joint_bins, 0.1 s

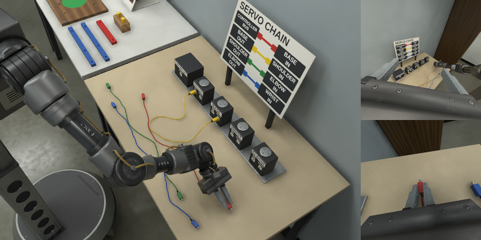R joints 4 49 -15 66 -6 -75 -67, 365 -767 37, -11 -76 -64, -99 15 0, 13. L joints 109 44 -60 143 -51 -9 -43, 401 38 653, 41 -87 -29, -91 -41 -5, 110. Torso joints 896. Camera -145 -1010 1199, 46 42 -78, 68 -73 0

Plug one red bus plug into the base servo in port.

125 132 123 144 127 125 128 0 128 128 128 128 128 128 128 255 128
